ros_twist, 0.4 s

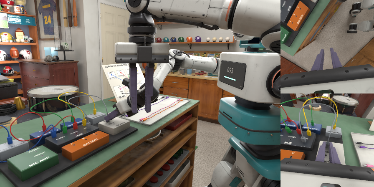R 652 -47 73, 65 -49 -57, -61 -80 -1, 14. L 518 282 227, 0 0 -100, -99 -17 0, 25. Base. Camera 530 760 380, -2 -97 -23, -100 2 1

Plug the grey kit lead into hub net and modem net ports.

right_twist: {linear: {x: -0.001, y: 0.000, z: -0.016}, angular: {x: 0.00, y: 0.00, z: 0.00}}
right_gripper: {position: 0.000}
left_twist: {linear: {x: 0.000, y: 0.000, z: 0.000}, angular: {x: 0.00, y: 0.00, z: 0.00}}
left_gripper: {position: 0.025}
cmd_vel: {linear: {x: 0.000, y: 0.000}, angular: {z: 0.000}}
